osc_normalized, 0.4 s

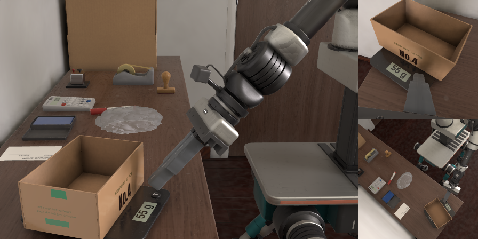R 555 420 849, 68 9 -73, 14 -99 0, 0. Camera 545 1084 1210, -4 -94 -34, -100 4 1

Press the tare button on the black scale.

[0.007, 0.002, -0.070, 0.000, 0.000, 0.000, 1.00]
